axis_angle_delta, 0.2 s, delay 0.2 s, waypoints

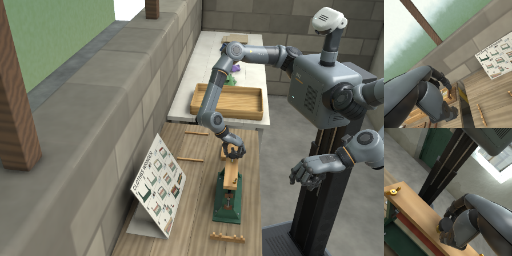R 444 -10 262, 1 0 -100, -96 29 -1, 29, tips 16 25 123, 26 71 124, 6 70 123, -13 40 63. L 444 494 509, 27 -7 -96, -93 23 -28, 26, tips 16 -18 124, 26 -75 125, 6 -44 75, -13 -40 67. Base. Camera 1028 1175 1225, -26 -80 -53, -95 30 2

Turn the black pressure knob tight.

right position: -0.2 -0.1 0.0; rotation: 0.02 0.00 -1.00 49.6; gripper: 1.5; thumb: 0.4 2.6 -0.8; index: -0.1 -1.4 -0.3; middle: 0.0 -1.3 -0.4; ring: 0.0 0.0 -0.4
left position: -0.1 -0.1 0.1; rotation: 0.29 -0.09 0.95 0.9; gripper: 2.5; thumb: -0.1 0.1 0.0; index: 0.0 0.0 0.0; middle: 0.0 0.0 0.0; ring: 0.0 0.0 0.0
base: 0.0 0.0 0.0
